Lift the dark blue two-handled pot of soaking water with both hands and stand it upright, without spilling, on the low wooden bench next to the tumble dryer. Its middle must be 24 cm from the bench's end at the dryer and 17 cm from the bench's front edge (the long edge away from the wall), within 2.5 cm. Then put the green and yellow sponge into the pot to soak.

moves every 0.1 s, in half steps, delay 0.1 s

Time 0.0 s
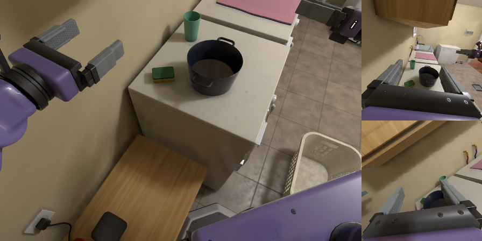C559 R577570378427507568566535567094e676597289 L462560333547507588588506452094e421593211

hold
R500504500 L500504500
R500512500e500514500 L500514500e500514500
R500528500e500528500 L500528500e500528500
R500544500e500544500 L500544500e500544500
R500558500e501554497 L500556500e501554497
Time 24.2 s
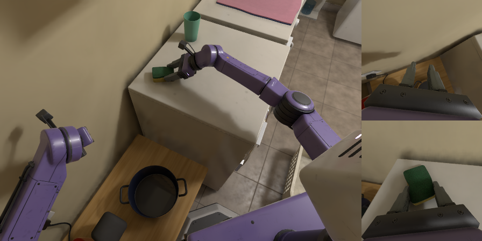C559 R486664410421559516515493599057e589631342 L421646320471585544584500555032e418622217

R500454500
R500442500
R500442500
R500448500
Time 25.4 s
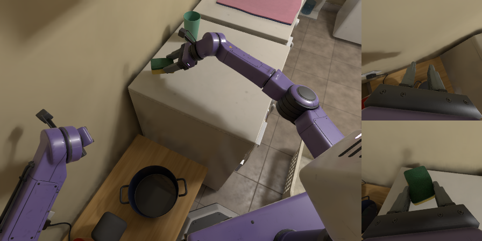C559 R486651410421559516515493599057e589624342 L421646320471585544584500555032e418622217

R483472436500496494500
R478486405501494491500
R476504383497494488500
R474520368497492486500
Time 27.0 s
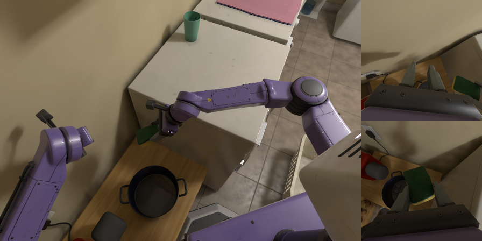C559 R475670338444583501495496600057e589616342 L421646320471585544584500555032e418622217

R493588384497490482500
R496596390498490484500
R499602397499492486500
R498610408497494488500 L500500500
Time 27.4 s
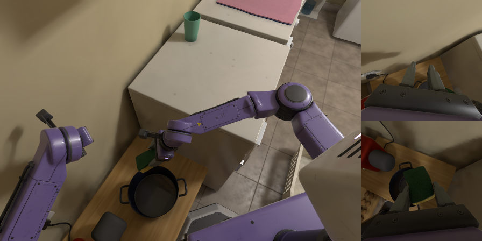C559 R474685319453588496489498599057e580620339 L421646320471585544584500555032e418622217

R501618420498494490500
R502626439
R504632455
R504632473
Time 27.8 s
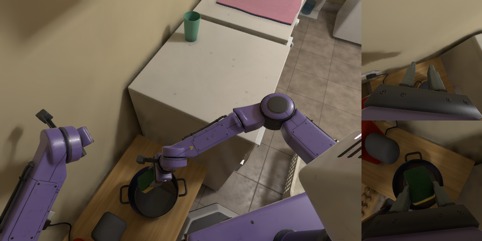C559 R474703305459591494485500599057e572628335 L421646320471585544584500555032e418622217

R505630485
R504616494
R504598499
R502576499
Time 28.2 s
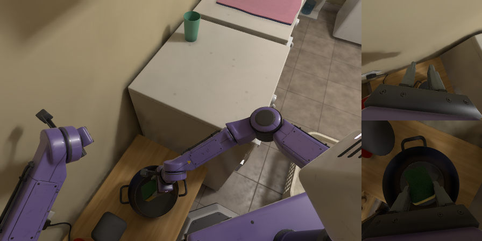C559 R474724302460591494485500599057e568640331 L421646320471585544584500555032e418622217

R502558499
R500536500
hold
R500506500
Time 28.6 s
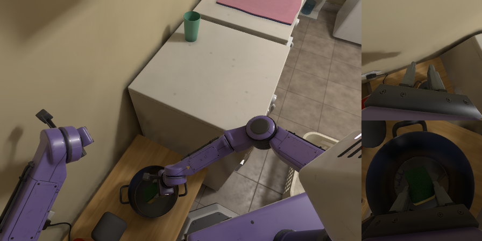C559 R474735302460591494485500599057e568647328 L421646320471585544584500555032e418622217

hold
hold
R500500500500500500521
hold
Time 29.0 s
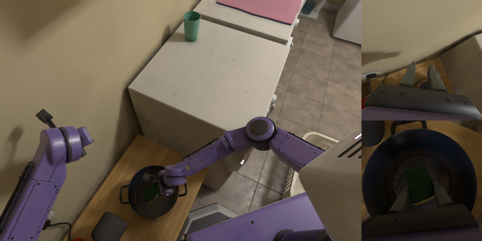C559 R474736302460591494485500599057e567647328 L421646320471585544584500555032e418622217

hold
hold
R500496500
R500482500
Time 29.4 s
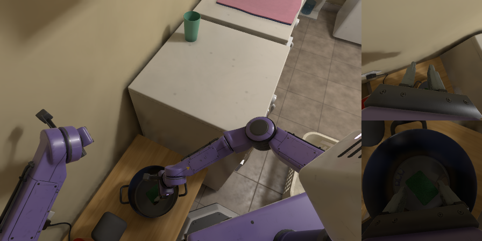C559 R474736302460591494485500599078e567647328 L421646320471585544584500555032e418622217

R500462500
R500434500
R501410502
R500386500
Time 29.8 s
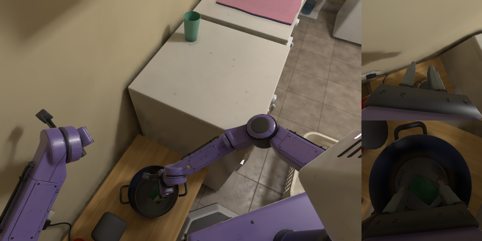C559 R474731302459591494485500599078e568644329 L421646320471585544584500555032e418622217

R499372498
R497362497
R494360496
R491368495
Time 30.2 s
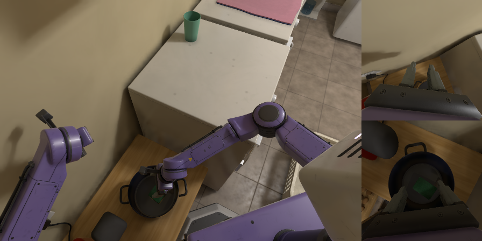C559 R474712302459591494485500599078e570633334 L421646320471585544584500555032e418622217

R491380495
R491402495
R492424497
R494454496
